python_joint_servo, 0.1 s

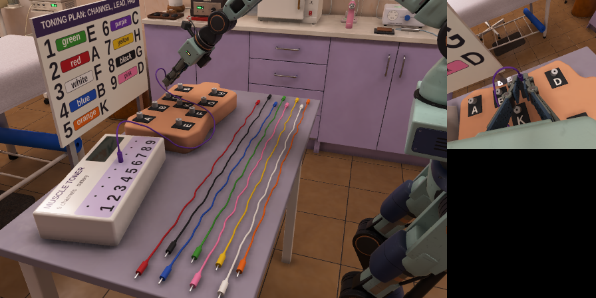R joints 8 56 7 75 -9 5 3, 826 -48 130, 69 0 -72, -1 -100 -1, 10. Torso joints 386. Base. Camera 133 965 549, 38 -78 -49, -90 -44 -1
arm.servo_j([0.148, 0.977, 0.116, 1.314, -0.155, 0.091, 0.044])
arm.gripper.move(0.010)
torso.move(0.386)
base.move(0.000, 0.000, 0.000)

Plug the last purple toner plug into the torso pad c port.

arm.servo_j([0.150, 0.980, 0.117, 1.312, -0.156, 0.091, 0.042])
arm.gripper.move(0.006)
